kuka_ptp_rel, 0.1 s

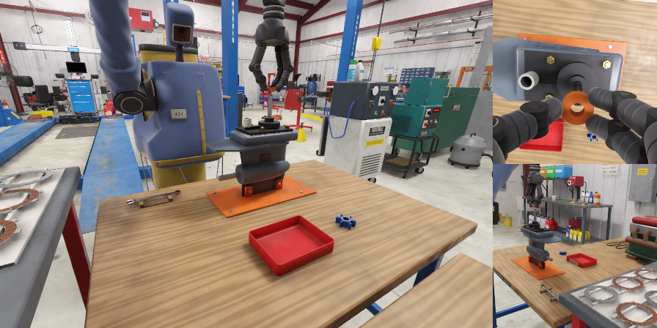R joints 145 8 -109 102 -67 51 96, 591 134 382, -1 0 -100, 0 100 0, 24, tips 0 -24 176, 15 23 178, -15 23 178. Torso joints 444. Camera 1212 -310 384, -81 48 -33, 50 87 2

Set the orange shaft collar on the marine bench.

PTP_REL {A1 0.38, A2 1.00, A3 -0.55, A4 0.24, A5 -0.55, A6 0.23, A7 -1.31}
GRIP(9.7)
